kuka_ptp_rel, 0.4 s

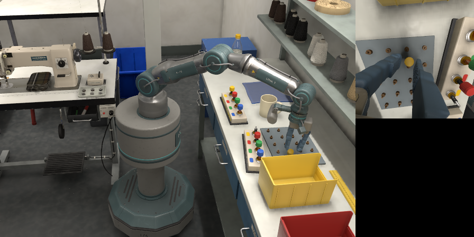R joints 25 54 51 -4 78 -105, 673 -313 57, -7 -3 -100, -99 16 7, 32. Torso joints 14. Camera 357 -1580 1025, -10 82 -56, 99 12 0

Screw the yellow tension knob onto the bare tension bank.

PTP_REL {A1 0.02, A2 0.10, A3 0.12, A4 0.00, A5 -0.22, A6 -0.01}
